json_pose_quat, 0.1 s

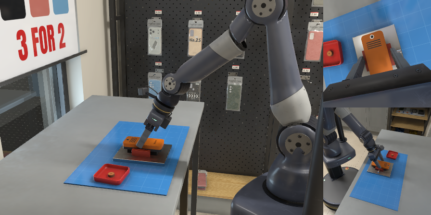R 489 195 60, 40 27 -88, 56 -83 0, 68. Camera -278 862 518, 68 -66 -32, -70 -72 0
{"arm": {"position": [0.489, 0.195, 0.060], "rotation": [0.072, -0.927, -0.283, -0.235], "gripper": 0.068}}

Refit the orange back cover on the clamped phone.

{"arm": {"position": [0.489, 0.195, 0.068]}}
